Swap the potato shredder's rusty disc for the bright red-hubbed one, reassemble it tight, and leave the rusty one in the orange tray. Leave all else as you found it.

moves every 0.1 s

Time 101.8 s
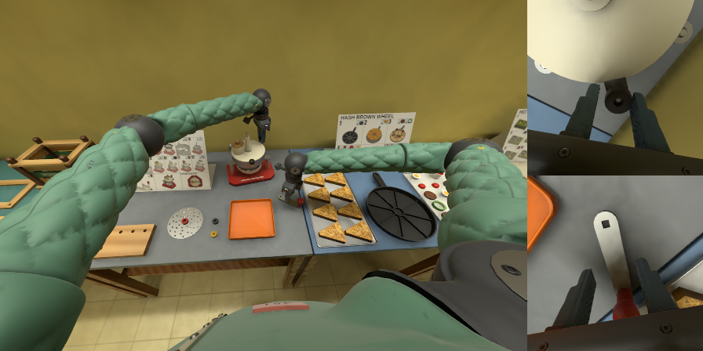C548 R533675370500600500552500585044e650586339 L499646443500600500462500592034e416573347 E486547

L499498499500555500500
L499498498500554500500
L500498498500555500500
L499498499500554500500
L499498499500553500500
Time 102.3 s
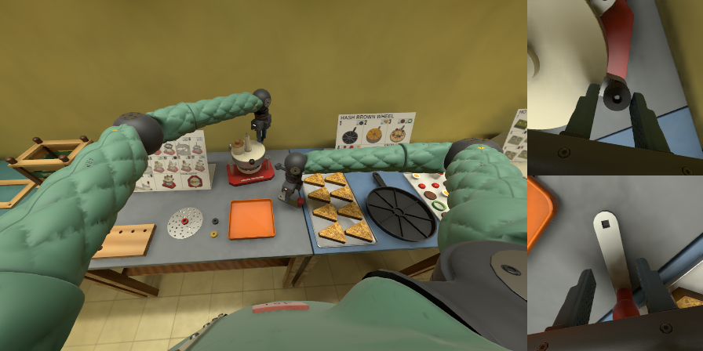C548 R533675370500600500552500585044e650586339 L499646443500600500558500581034e416572347 E486547

L499498498500555500500
L499499498500555500500
L499499499500553500500
L499498499500555500500
L500498498500554500466
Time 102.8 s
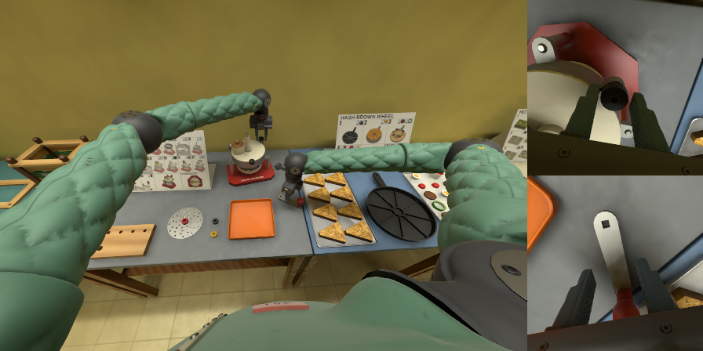C548 R533675370500600500552500585044e650586339 L499646443500600500598500483034e416571347 E486547

L499499498500540500500
L500499498500519500500
hold
hold
hold
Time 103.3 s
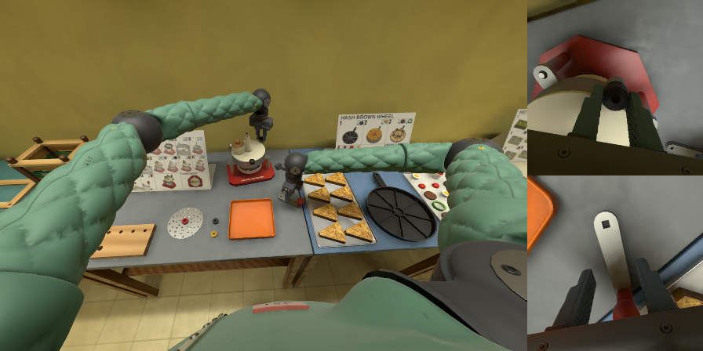C548 R533675370500600500552500585044e650586339 L499646443500600500590500457026e416570348 E486547

L501499498500477500500
L501499498500454500500
L501499498500446499500
L501499498500445499500
L500499498500445500500
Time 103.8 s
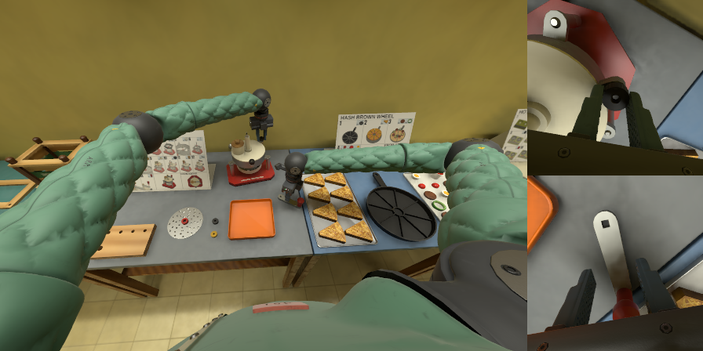C548 R533675370500600500552500585044e650586339 L499646443500600500593500538026e416571348 E486547

L500499498500445499500
L500499498500445499500
L499499498500444500500
L499499498500445500500
L499499497500445500500
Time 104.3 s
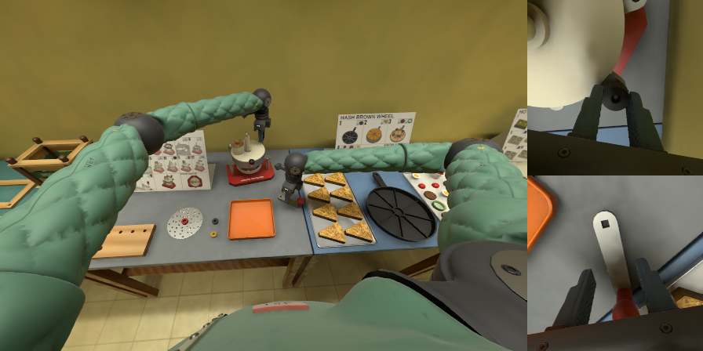C548 R533675370500600500552500585044e650586338 L499646443500600500518500598026e416572347 E486547

L499499497500445500500
L498499496500444500500
L498499496500445500500
L499499496500445500500
L499499495500454500514e512513500
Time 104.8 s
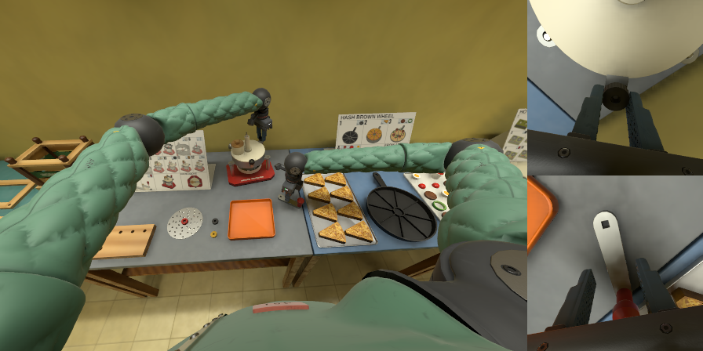C548 R533675370500600500552500585044e650586338 L499646443500600500426500567026e416573347 E486547

L499499495500474500508e511510500
Le512506501
hold
hold
hold
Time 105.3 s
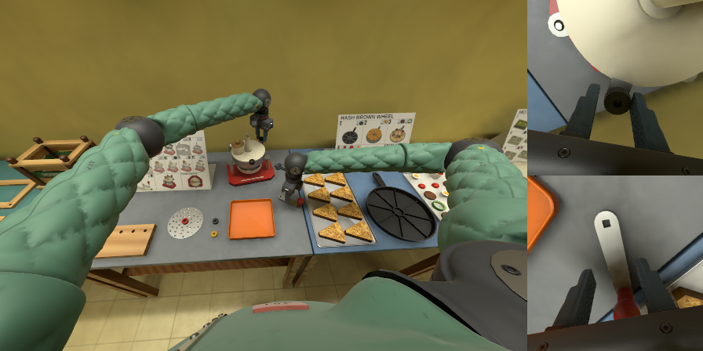C548 R533675371500600500552500585044e650586339 L499646443500600500418500557034e416574347 E486547

L500499499500508500500
L499499499500529500500
L499498498500546500500
L499497498500553500500
L499497498500554500500
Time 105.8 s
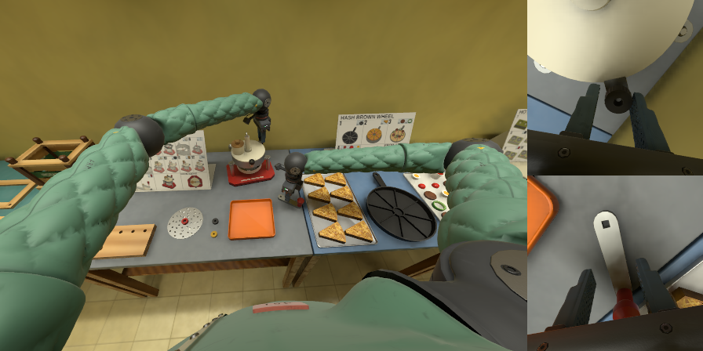C548 R533675370500600500552500585044e650586339 L499646443500600500462500592034e416573347 E486547

L499498499500555500500
L499498499500554500500
L500498499500554500500
L500498498500554500500
L499498498500553500500
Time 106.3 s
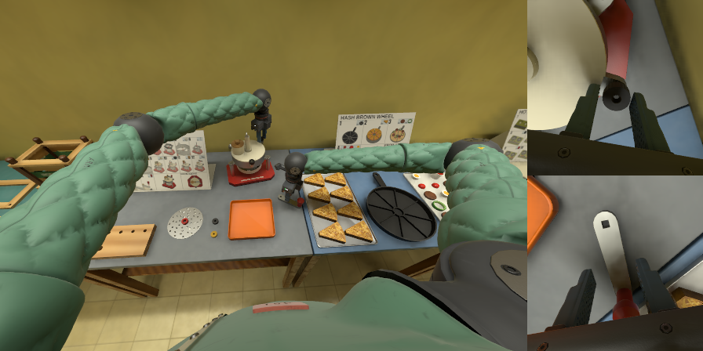C548 R533675370500600500552500585044e650586339 L499646443500600500567500575034e416572347 E486547

L499498499500553500500
L499499499500555500500
L499499498500553500500
L499498498500554500500
L499498498500554500466
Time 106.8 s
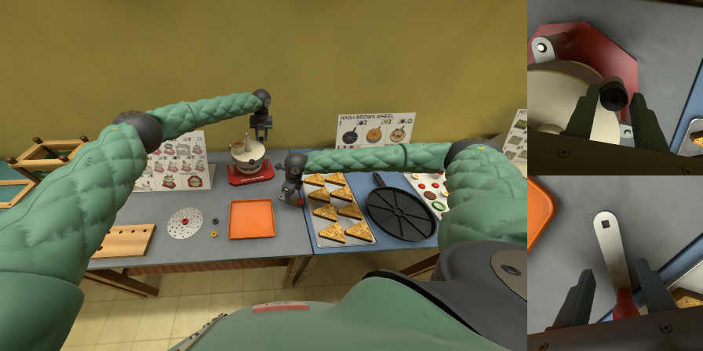C548 R533675370500600500552500585044e650586339 L499646443500600500599500483034e416571347 E486547

L500498498500541500500
L500499498500519500500
hold
hold
hold
hold
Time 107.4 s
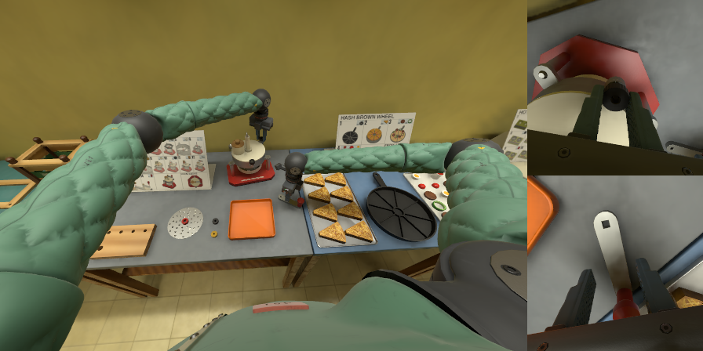C548 R533675370500600500552500585044e650586339 L499646443500600500590500457025e416570348 E486547

L501499498500477499500
L501498498500454499500
L501498498500446500500
L501498498500446499500
L501498498500445499500
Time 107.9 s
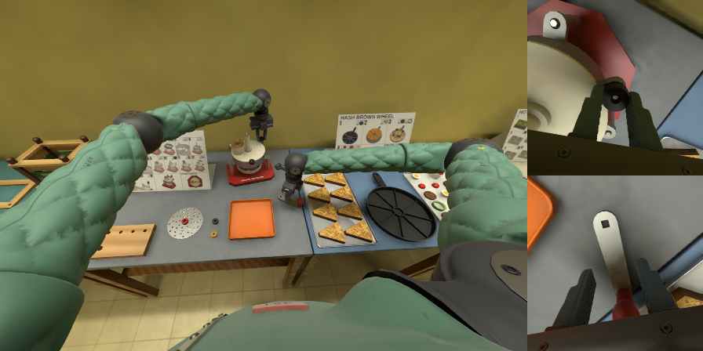C548 R533675370500600500552500585044e650586338 L499646443500600500593500538025e416571347 E486547

L500498498500444500500
L500498498500446499500
L500498498500445499500
L499498498500446500500
L499498497500445500500
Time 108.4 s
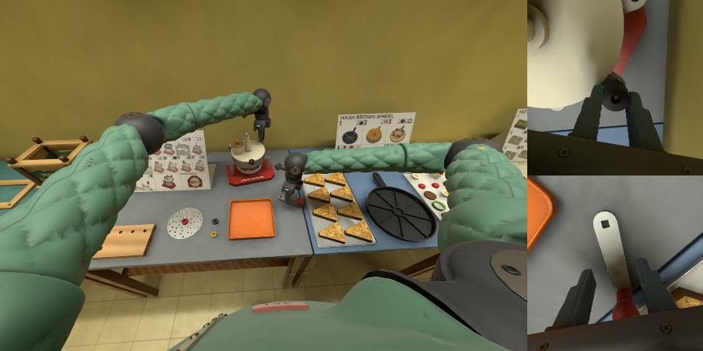C548 R533675370500600500552500585044e650586338 L499646443500600500517500599025e416572347 E486547

L499498497500444500500
L499499497500445500500
L499499496500446500500e512513500
L499498496500445500500e512513500
L499498496499454500500e513507501
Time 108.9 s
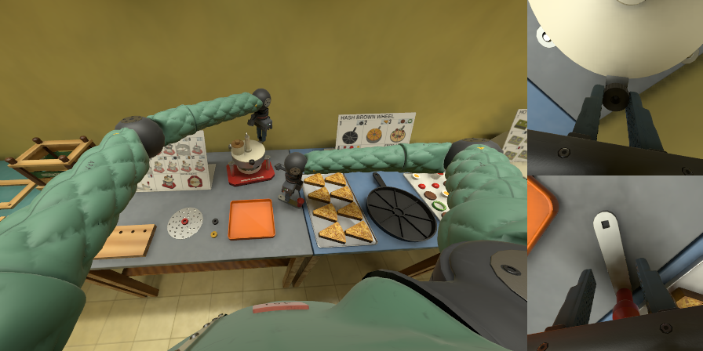C548 R533675370500600500552500585044e650586338 L499646443500600501433499574025e416574347 E486547

L499498495499473500500e513504502
L499497495e513504502
L499496495e514505502
L499496495
hold
